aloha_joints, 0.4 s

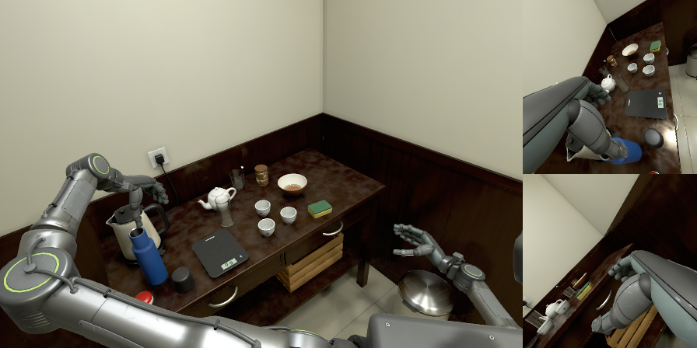R joints 29 2 55 106 -37 -22, 780 -29 27, 18 98 -8, 98 -16 13, 100, tips 18 -3 148, 25 115 149, 5 114 149, -15 115 145, -33 116 126. L joints 2 102 70 120 -64 -32, 513 785 351, -1 0 -100, -98 17 1, 100, tips 18 3 148, 25 -115 150, 4 -115 149, -15 -115 145, -33 -115 126. Torso joints 726. Camera -99 237 904, 81 23 -54, 20 -97 -11
[0.032, 1.781, 1.225, 2.087, -1.112, -0.566, 0.88, 0.018, 0.003, 0.148, 0.025, -0.115, 0.150, 0.004, -0.115, 0.149, -0.015, -0.115, 0.145, -0.033, -0.115, 0.126, 0.515, 0.041, 0.953, 1.842, -0.651, -0.385, 0.88, 0.018, -0.003, 0.148, 0.025, 0.115, 0.149, 0.005, 0.114, 0.149, -0.015, 0.115, 0.145, -0.033, 0.116, 0.126, 0.726]

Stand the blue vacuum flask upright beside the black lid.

done
